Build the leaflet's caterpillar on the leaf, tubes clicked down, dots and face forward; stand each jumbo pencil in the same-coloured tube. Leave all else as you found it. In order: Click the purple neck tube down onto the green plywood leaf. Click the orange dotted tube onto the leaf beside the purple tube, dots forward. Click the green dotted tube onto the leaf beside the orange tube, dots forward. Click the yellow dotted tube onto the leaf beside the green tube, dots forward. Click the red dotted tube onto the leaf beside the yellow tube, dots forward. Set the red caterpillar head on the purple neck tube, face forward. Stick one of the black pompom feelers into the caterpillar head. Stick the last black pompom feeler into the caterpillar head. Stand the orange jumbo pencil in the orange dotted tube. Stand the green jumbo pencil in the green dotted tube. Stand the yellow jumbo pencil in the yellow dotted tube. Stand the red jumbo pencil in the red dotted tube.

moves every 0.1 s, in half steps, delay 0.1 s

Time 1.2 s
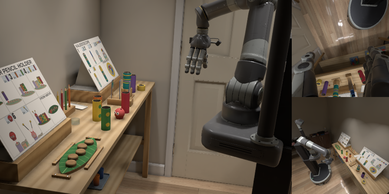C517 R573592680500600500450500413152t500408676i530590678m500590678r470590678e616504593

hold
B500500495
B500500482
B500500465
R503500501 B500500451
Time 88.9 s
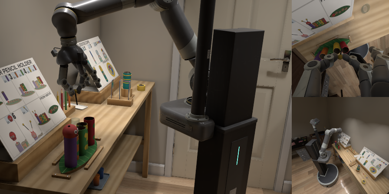C517 R435594554511599507556488582011t500481676i530594677m500515678r470597676e514507593

R504476382509476496500
R502480383509478496500
R500482382507480496500
R498488383508482498500
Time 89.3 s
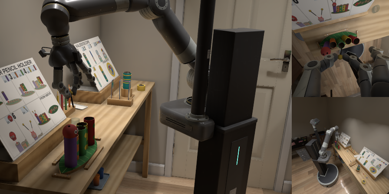C517 R436589527512598515541481589011t500481676i530594677m500515678r470594676e505516577

R500498391506484499500
R502510405504486498500
R502526441502492499500
R502536472503496501500
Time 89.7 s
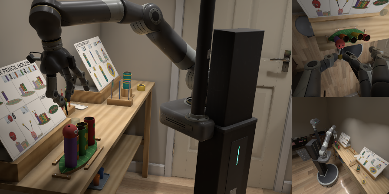C517 R436591507512597521532477592011t500481676i530594677m500515678r470594676e500527561

R501524493
hold
hold
hold
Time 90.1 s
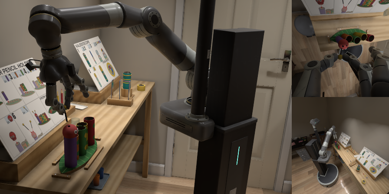C517 R436594506511597522531476592011t500481676i530594677m500515678r470594676e500528560

R500510504502500499500
R499518507505500497500
R499520507507500496500
R501520506505500497500
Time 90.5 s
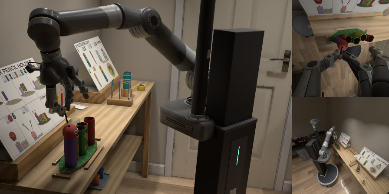C517 R436597507513596525531473591011t500481676i530594677m500515678r470594676e499530559

R502516508504500498500
R502512508
R501512506
R503514505e495498512
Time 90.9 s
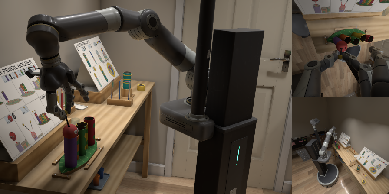C517 R436600509514596526531471591011t500481676i530594677m500515678r470594676e498530559

R503512505
R500508504
R501504502
R501504502
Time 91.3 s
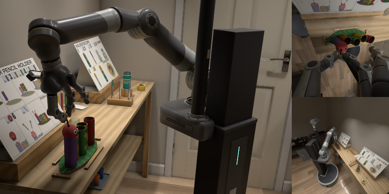C517 R437602510514596526531471591011t500481676i530594677m500515678r470594676e498530561

hold
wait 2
Rt500503499m500494498
R501500502t500501500m500499500
Rt500498500m500501500
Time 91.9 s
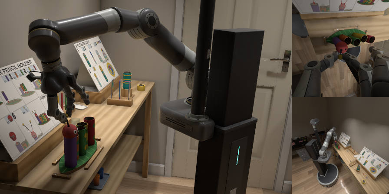C517 R437603510513596526531471591012t500481676i530594677m500516678r470594676e498530561

Rt500497500m500503500
R500496500t500496500m500504500
R499492498t500493500i500509496m500507500r500509496
R497482495t500496500i500517491r500517491
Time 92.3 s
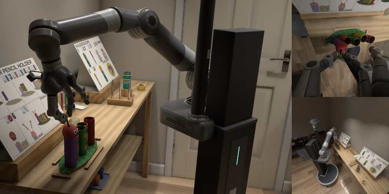C517 R437602510513596526531471591018t500478676i530594677m500519678r470595676e498530561

R496472493t500497500i500517491r500520488
R498474492i500516489r500516489
R499480494i500513491r500515489
Ri500510492
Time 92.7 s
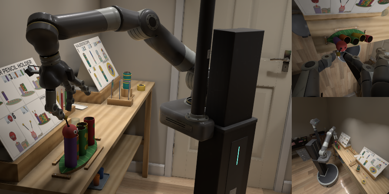C517 R436597508513596526531471591027t500474676i530614666m500524679r470615664e498531558

R500498500i500508493r500507495
Ri500505496
R500498500i500503497r500501499
R499496503500502500500t500498500m500501500
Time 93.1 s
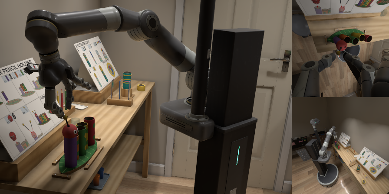C517 R436596508513596526531471591027t500474676i530624658m500524679r470623658e498531558

R497482517498506501500r500502498
R495468540494512501500i500504497
R495474576491520500500i500505496
R500492603489528501500r500503497
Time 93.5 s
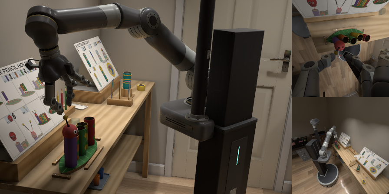C517 R435592514515596522537474589029t500472676i530623659m500525679r470622659e500525566

R502506613486532503500i500501499
R504512612485534505500
R503518610487536504500
R501520606487536504500e540460576
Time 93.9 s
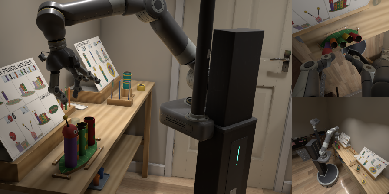C517 R435594539516598509559484579030t500472676i530623658m500525679r470622659e508512587

R499522606486536507500i500502498
R497522606486538507500
R494524606487538509500
R488526606487536511500
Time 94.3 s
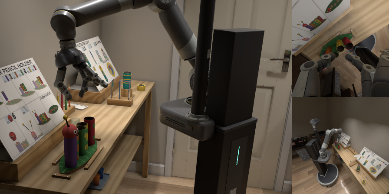C517 R434599562511599494580495560030t500472676i530623659m500525679r470622659e518505600

R484528604489536510500
R478528605489536510500
R470530602492532511500i500503497
R462532599495530512500
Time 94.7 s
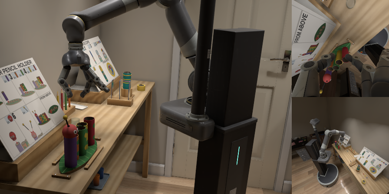C517 R430606585500599483593506536030t500472676i530623659m500525679r470622659e522503608

R450534592494526510500
R437536585495522509500
R425538578498512505500
R416540564e428558540
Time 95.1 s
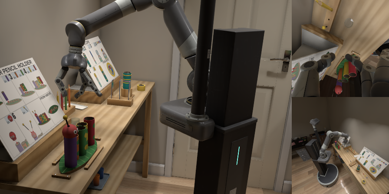C517 R417614605490598480598513518030t500472676i530622659m500525679r470622659e513509615

R413548545e426566535
R422552527
R443550511
R463546498
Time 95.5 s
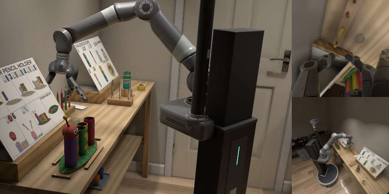C517 R400624614491598480598513518030t500472676i530622659m500525679r470622659e497524621

R484526495
R496508496
hold
hold
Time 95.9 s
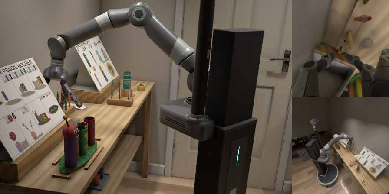C517 R396629613490598480598514518030t500472676i530622659m500525679r470622659e495526621

hold
hold
hold
R502498499
hold
